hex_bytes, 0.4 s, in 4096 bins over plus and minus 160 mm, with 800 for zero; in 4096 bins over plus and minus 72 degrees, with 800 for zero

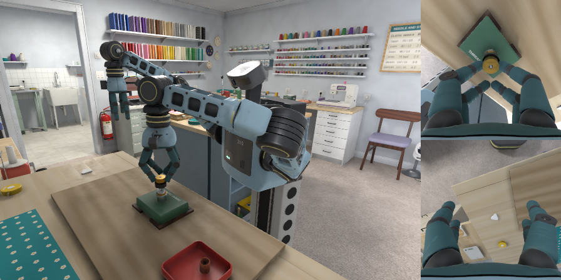R -344 175 864, 0 100 0, 46 0 -89, 112, tips 19 -66 131, 19 66 131, -19 66 131, -19 -66 131. L -129 276 557, 0 100 0, -100 0 -4, 20, tips 19 18 131, 19 -18 131, -19 -9 127, -19 8 127. Base. Camera 384, 0 31 95, 100 -1 0

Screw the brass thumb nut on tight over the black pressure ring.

8008047FF80080080000080080080080080080080080080080080080084C751803802800D1DF2E8048108068007E58168007F580D80080C807800800800
